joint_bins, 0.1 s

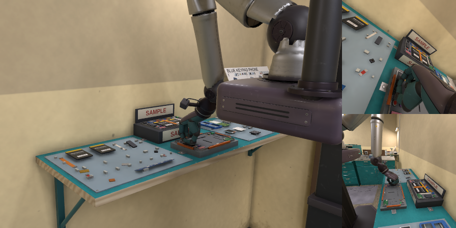R joints 2 61 -16 123 -17 -42 22, 454 -95 20, 0 0 -100, 98 -17 0, 0, tips 17 40 106, 20 51 107, 6 44 68, -10 41 60, -21 40 54. Torso joints 823. Base. Camera -255 677 355, 70 -68 -21, -69 -72 3

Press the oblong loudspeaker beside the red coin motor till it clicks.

128 128 128 128 127 128 128 1 128 128 128 128 128 128 128 128 128 128 128 129 128 128 128 128 128 128 128
